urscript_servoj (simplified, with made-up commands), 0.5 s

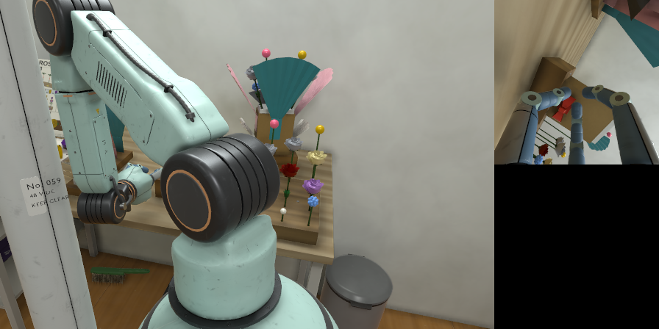R joints -16 52 131 57 -83 9, 455 -69 63, 71 -65 -26, 18 -19 97, 21, tips 0 -19 145, 16 9 145, -16 9 145. Torso joints 273. Base. Camera -376 212 570, 71 -51 -47, -55 -83 7
servoj([-0.2829, 0.9024, 2.2878, 0.9968, -1.4403, 0.1561])
rq_move(217)
set_thumb([0.000, -0.019, 0.145])
set_index([0.016, 0.009, 0.145])
set_middle([-0.016, 0.009, 0.145])
set_torso([0.273])
set_base([0.000, 0.000, 0.0000])

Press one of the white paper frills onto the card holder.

servoj([-0.3835, 0.7008, 2.1505, 1.0693, -0.9702, -0.0474])
rq_move(214)
set_thumb([0.000, -0.019, 0.146])
set_index([0.017, 0.010, 0.146])
set_middle([-0.017, 0.010, 0.147])
set_base([0.000, 0.000, -0.0001])
